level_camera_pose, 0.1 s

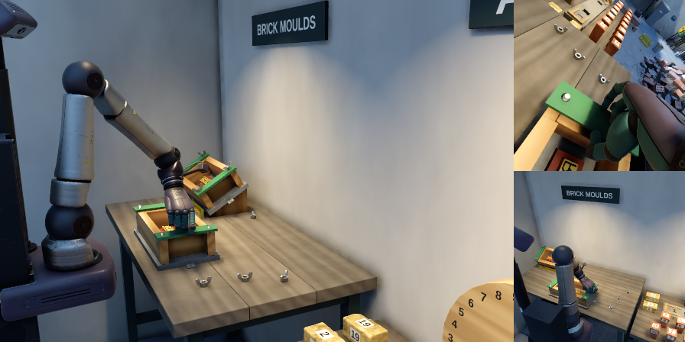R -210 488 1359, 0 100 2, 41 1 -91, 24, tips 16 20 107, 17 74 108, 7 45 62, -10 43 56, -22 42 51. Base. Camera 575, 0 22 98, 100 2 0
R447622590500600502541501409024t500500500i500500500m500500500r500500500l500500500 B500500500

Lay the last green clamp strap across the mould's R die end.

R448622590500600502540501409009t501517494i502483493l501499501
